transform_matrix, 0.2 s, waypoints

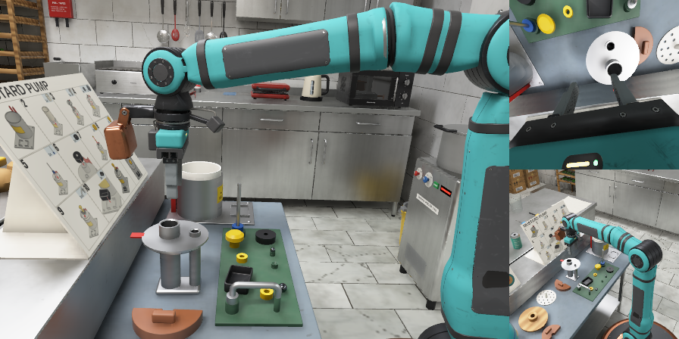R 546 -342 209, -1 -1 -100, 31 95 -1, 60. Camera 666 336 469, -38 -87 -31, -92 38 5
matrix: -0.951 0.311 -0.006 0.546 0.311 0.950 -0.011 -0.342 0.002 -0.013 -1.000 0.209; gripper: 0.060

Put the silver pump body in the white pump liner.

matrix: -0.952 0.305 0.000 0.564 0.305 0.952 0.001 -0.300 0.000 0.001 -1.000 0.197
